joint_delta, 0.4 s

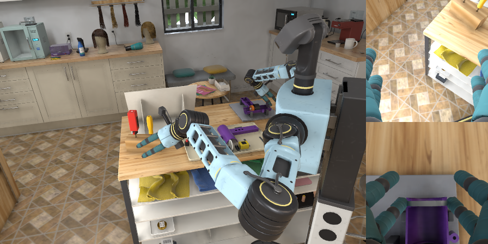R joints 90 86 -111 67 -114 94 37, 269 -718 98, -50 -38 -78, -61 80 0, 62, tips 19 -39 131, 19 39 131, -19 33 131, -19 -33 131. L joints 79 99 -62 139 -99 52 -60, 463 276 316, 75 -25 -61, -32 -95 0, 112, tips 19 66 131, 19 -66 131, -19 -66 131, -19 66 131. Torso joints 687. Base. Camera 3 915 793, 43 -77 -46, -89 -46 -6

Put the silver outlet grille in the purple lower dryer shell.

R492494497489510488499501t500500500i500500500m500484497r500515497 Lt500500500r500500500 B500500500
